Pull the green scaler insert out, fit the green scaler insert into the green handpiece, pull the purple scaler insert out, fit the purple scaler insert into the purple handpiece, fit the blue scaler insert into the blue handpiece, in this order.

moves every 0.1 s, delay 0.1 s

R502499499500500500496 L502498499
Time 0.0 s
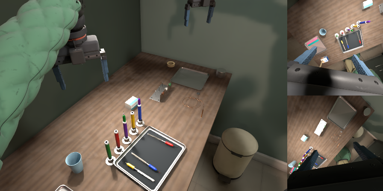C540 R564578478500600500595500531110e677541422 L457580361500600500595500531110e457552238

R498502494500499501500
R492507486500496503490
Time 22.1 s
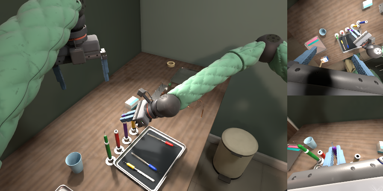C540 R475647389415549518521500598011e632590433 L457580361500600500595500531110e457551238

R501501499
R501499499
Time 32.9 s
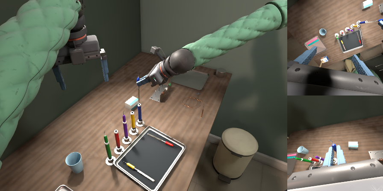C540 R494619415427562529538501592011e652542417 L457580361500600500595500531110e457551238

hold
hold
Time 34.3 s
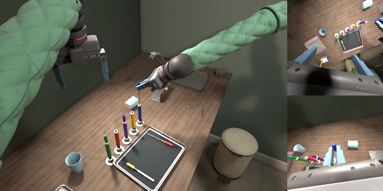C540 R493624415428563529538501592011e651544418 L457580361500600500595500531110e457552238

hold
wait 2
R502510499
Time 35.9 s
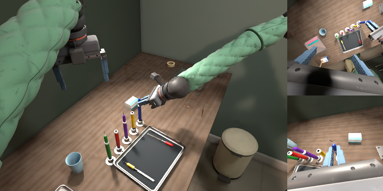C540 R494647415427562530538500592011e646561427 L457580361500600500595500531110e457551238

R501498499
hold
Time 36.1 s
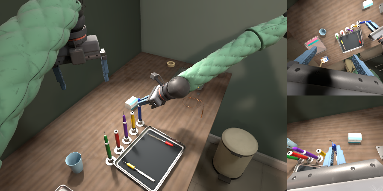C540 R494647415427562529538501592011e646561427 L457580361500600500595500531110e457551238

hold
hold
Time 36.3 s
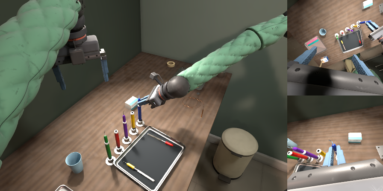C540 R493647415428563529538500592011e646560427 L457580361500600500595500531110e457551238

R502499499500500500527
hold
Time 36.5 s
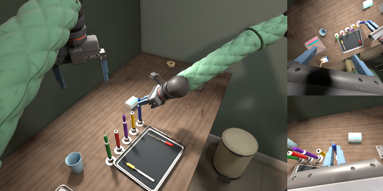C540 R493647415428563529538500592012e646560427 L457580361500600500595500531110e457551238

hold
hold
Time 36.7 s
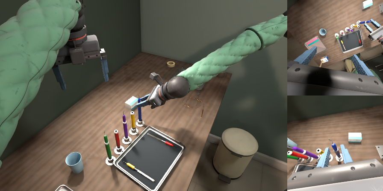C540 R494647415428563529538500592038e646560427 L457580361500600500595500531110e457551238

R503497499
R510490496
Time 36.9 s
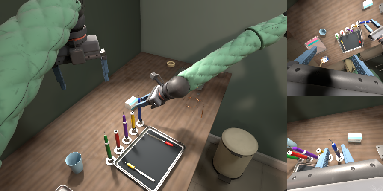C540 R494647415428563529538500592038e646560427 L457580361500600500595500531110e457551238

R519482492e511487496
R526474489e519479494
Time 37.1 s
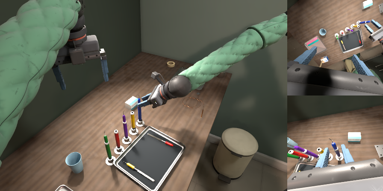C540 R497644414428563529538500592038e649557426 L457580362500600500595500531110e457551238

R530468488e523476493
R529462488e525473490
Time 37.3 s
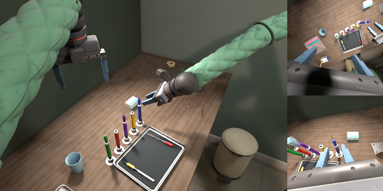C540 R503638411428563529538500593038e655552425 L457580361500600500595500531110e457552238

R527458490e525470487
R522455491e523469484
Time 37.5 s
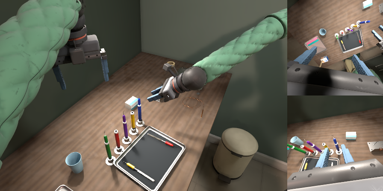C540 R509629409428563529538500592038e662545422 L457580361500600500595500531110e457552238

R519455492e520471483
R515462493e516478486
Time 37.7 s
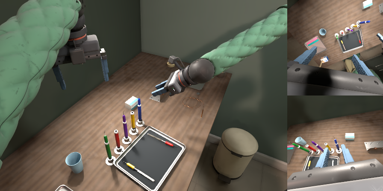C540 R512620408428563529538500592038e667539418 L457580361500600500595500531110e457552238

R511472495e510486490
R506486498e502495496
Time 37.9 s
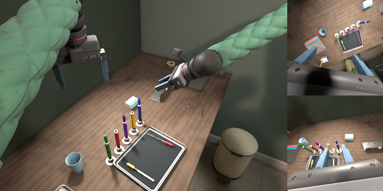C540 R515614406428563529538500592038e670535416 L457580361500600500595500531110e457552238

Re498500500
R501499499
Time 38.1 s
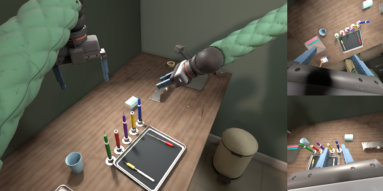C540 R515613407428563529538500592038e671534415 L457580361500600500595500531110e457552238

hold
hold
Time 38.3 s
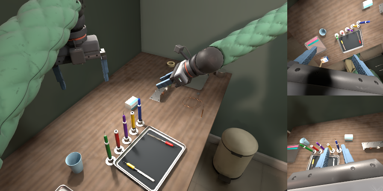C540 R515613407428563529538500592038e671534415 L457580362500600500595500531110e457552238

hold
hold
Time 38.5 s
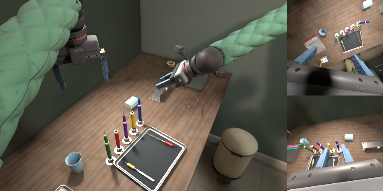C540 R515613406428563529538500592038e671534415 L457580361500600500595500531110e457552238

hold
hold
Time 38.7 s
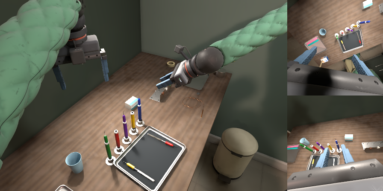C540 R515613406428563529538500592038e671534415 L457580361500600500595500531110e457552238

hold
hold
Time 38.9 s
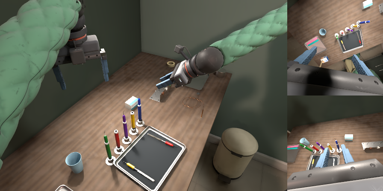C540 R515613406428563529538500592038e671534415 L457580361500600500595500531110e457552238

hold
hold
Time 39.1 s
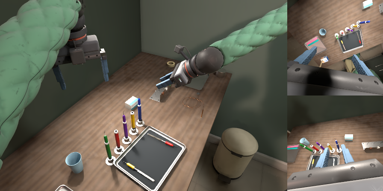C540 R515613406428563529538500592038e671534415 L457580361500600500595500531110e457552238

hold
hold
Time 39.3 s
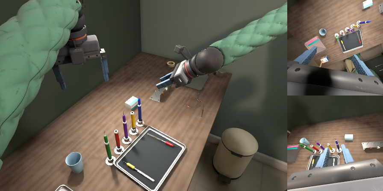C540 R515613406428563529538500592038e671534415 L457580361500600500595500531110e457552238

done
